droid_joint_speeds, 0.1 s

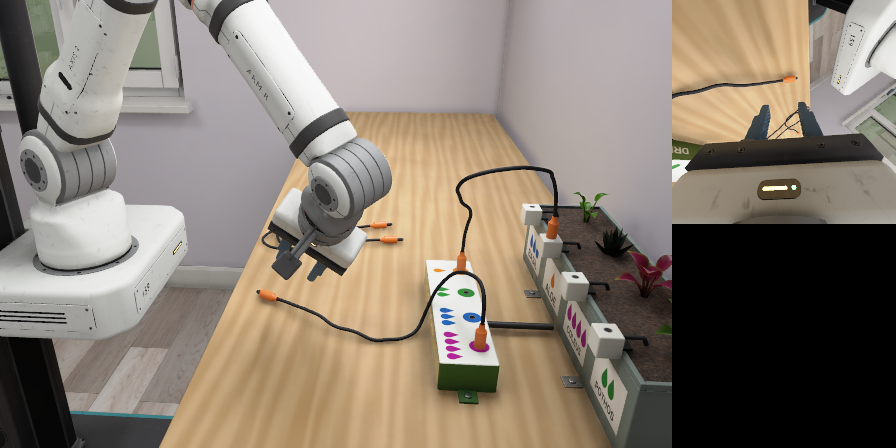R joints 29 32 106 19 80 -111, 439 -130 94, -34 56 -75, -85 15 50, 40. Torso joints 382. Base. Camera 544 -823 464, -7 91 -41, 100 8 0

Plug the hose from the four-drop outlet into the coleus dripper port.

[-0.20, -0.23, 0.31, -0.27, -0.35, -0.87, 0.64, 0.000, 0.000, 0.000, 0.00]
